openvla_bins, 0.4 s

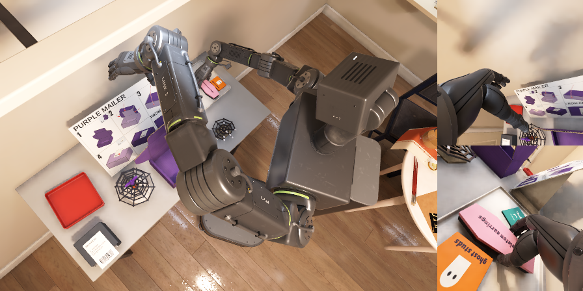R -79 -320 1369, -15 34 93, -68 64 -35, 43, tips 13 11 104, 18 67 105, 3 66 105, -10 64 102, -23 63 92. L -221 -182 706, -15 34 93, 95 32 3, 81, tips 13 10 103, 18 -89 104, 3 -90 105, -11 -90 102, -24 -88 86. Base. Camera 1194, 15 -34 -93

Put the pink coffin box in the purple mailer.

135 123 98 128 130 133 87 128 129 128 128 126 128 128 126 128 128 128 128 128 127 128 128 128 128 128 128 128 255 128 128 128 128 128 128 128 128 128 128 128 128 128 128 128 128 128 128
